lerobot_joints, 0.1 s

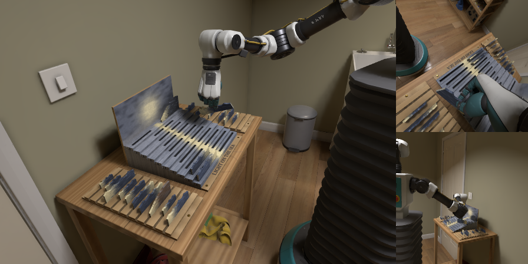R joints 6 55 105 62 -94 -33, 371 -467 977, -29 -34 -90, 64 63 -44, 0, tips 15 40 124, 16 55 125, 7 45 65, -10 42 58, -22 41 53. Torso joints 437. Base. Camera 856 182 1354, -45 -73 -52, -83 55 -6
{"j1.pos": 6.3, "j2.pos": 55.4, "j3.pos": 104.8, "j4.pos": 61.8, "j5.pos": -94.2, "j6.pos": -32.9, "grip.pos": 0, "thumb_x.pos": 15.2, "thumb_y.pos": 39.6, "thumb_z.pos": 124.2, "index_x.pos": 16.1, "index_y.pos": 55.3, "index_z.pos": 125.4, "middle_x.pos": 6.8, "middle_y.pos": 44.8, "middle_z.pos": 64.8, "ring_x.pos": -10.4, "ring_y.pos": 41.7, "ring_z.pos": 57.9, "little_x.pos": -21.8, "little_y.pos": 41.3, "little_z.pos": 52.6, "t1.pos": 437.2, "forward.pos": 0.0, "left.pos": 0.0, "turn_left.pos": 0.0}

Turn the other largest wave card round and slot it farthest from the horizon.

{"j1.pos": 8.5, "j2.pos": 55.2, "j3.pos": 102.8, "j4.pos": 72.0, "j5.pos": -95.4, "j6.pos": -48.8, "grip.pos": 0, "thumb_x.pos": 15.3, "thumb_y.pos": 46.3, "thumb_z.pos": 122.2, "index_x.pos": 17.3, "index_y.pos": 49.3, "index_z.pos": 123.0, "middle_x.pos": 6.8, "middle_y.pos": 44.8, "middle_z.pos": 64.8, "ring_x.pos": -10.6, "ring_y.pos": 41.8, "ring_z.pos": 57.8, "little_x.pos": -21.3, "little_y.pos": 40.9, "little_z.pos": 52.7, "t1.pos": 437.2, "forward.pos": 0.0, "left.pos": 0.0, "turn_left.pos": 0.0}
